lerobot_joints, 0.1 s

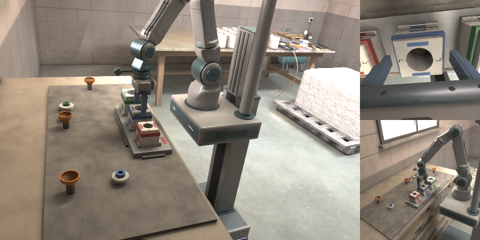R joints -1 10 19 131 -5 40 26, 393 112 117, 0 0 -100, -4 -100 0, 98. Torso joints 527. Base. Camera 698 1131 614, -38 -81 -45, -92 38 10
{"j1.pos": -1.3, "j2.pos": 9.8, "j3.pos": 18.8, "j4.pos": 131.2, "j5.pos": -5.2, "j6.pos": 39.5, "j7.pos": 26.1, "grip.pos": 89, "t1.pos": 527.4, "forward.pos": 0.0, "left.pos": 0.0, "turn_left.pos": 0.0}

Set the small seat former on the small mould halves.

{"j1.pos": 0.1, "j2.pos": 7.7, "j3.pos": 18.2, "j4.pos": 127.3, "j5.pos": -3.6, "j6.pos": 45.4, "j7.pos": 24.8, "grip.pos": 89, "t1.pos": 527.3, "forward.pos": 0.0, "left.pos": 0.0, "turn_left.pos": 0.0}
